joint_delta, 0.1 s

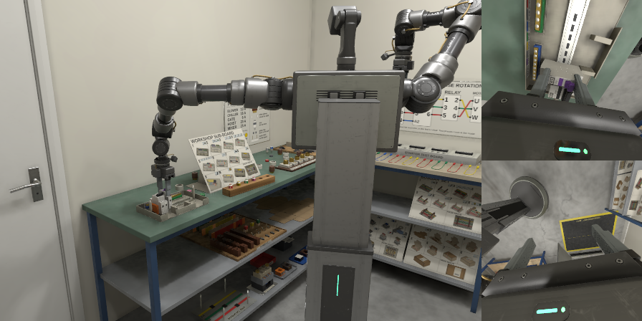R joints -30 147 61 115 -77 47 100, 420 -259 531, 0 0 -100, 90 -44 0, 110. L joints 73 105 -119 84 -45 8 -138, 135 747 89, 0 0 -100, -49 -87 0, 44. Torso joints 901. Base. Camera -1312 98 635, 95 20 -25, 20 -98 -1

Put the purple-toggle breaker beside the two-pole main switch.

L499502495501505500500490 B500500500
